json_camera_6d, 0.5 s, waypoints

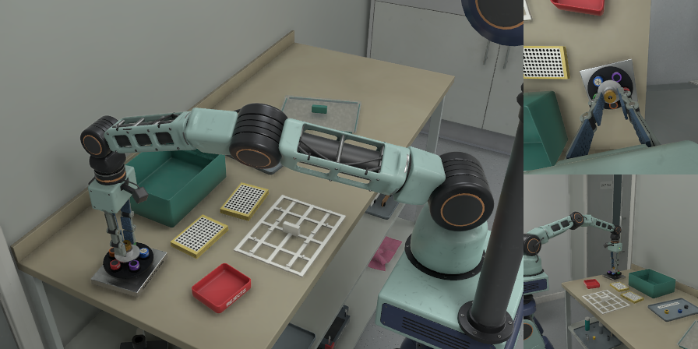R -312 151 1405, 2 81 59, -33 56 -76, 32. Base. Camera 1035, -3 -81 -59
{"arm": {"position": [-0.312, 0.151, 1.405], "rotation": [0.945, 0.175, -0.275, -0.325, 0.563, -0.760], "gripper": 0.032}, "base": [0.000, 0.000, 0.000]}

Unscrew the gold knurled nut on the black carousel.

{"arm": {"position": [-0.311, 0.150, 1.405], "rotation": [0.052, 0.591, -0.805, -0.999, 0.042, -0.033], "gripper": 0.032}, "base": [0.000, 0.000, 0.000]}
